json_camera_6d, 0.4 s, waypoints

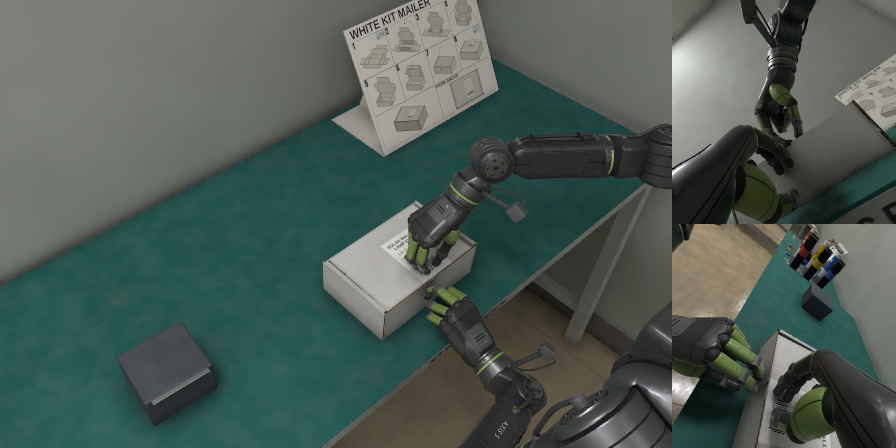R 173 72 1187, -1 69 72, -88 33 -33, 11, tips 14 35 123, 23 60 125, 6 60 124, -10 41 63, -21 40 58. L 182 145 1188, -55 -23 80, 26 87 42, 24, tips 15 -27 124, 24 -66 125, 6 -66 125, -10 -40 66, -21 -39 60. Base. Camera 989, 0 -70 -71
{"right": {"position": [0.173, 0.072, 1.187], "rotation": [0.469, 0.638, -0.611, -0.883, 0.334, -0.330], "gripper": 0.011, "thumb": [0.014, 0.035, 0.123], "index": [0.023, 0.060, 0.125], "middle": [0.006, 0.060, 0.124], "ring": [-0.010, 0.041, 0.063], "little": [-0.021, 0.040, 0.058]}, "left": {"position": [0.182, 0.145, 1.188], "rotation": [0.794, -0.443, 0.416, 0.262, 0.868, 0.423], "gripper": 0.024, "thumb": [0.015, -0.027, 0.124], "index": [0.024, -0.066, 0.125], "middle": [0.006, -0.066, 0.125], "ring": [-0.010, -0.040, 0.066], "little": [-0.021, -0.039, 0.060]}, "base": [0.000, 0.000, 0.000]}

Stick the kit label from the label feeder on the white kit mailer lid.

{"right": {"position": [0.179, 0.068, 1.184], "rotation": [0.471, 0.632, -0.616, -0.882, 0.340, -0.326], "gripper": 0.016, "thumb": [0.015, 0.030, 0.124], "index": [0.024, 0.064, 0.126], "middle": [0.006, 0.065, 0.125], "ring": [-0.010, 0.041, 0.064], "little": [-0.021, 0.040, 0.058]}, "left": {"position": [0.186, 0.148, 1.178], "rotation": [0.786, -0.452, 0.422, 0.266, 0.863, 0.428], "gripper": 0.039, "thumb": [0.015, -0.015, 0.124], "index": [0.024, -0.078, 0.125], "middle": [0.006, -0.079, 0.125], "ring": [-0.010, -0.040, 0.066], "little": [-0.021, -0.039, 0.060]}, "base": [0.000, 0.000, 0.000]}
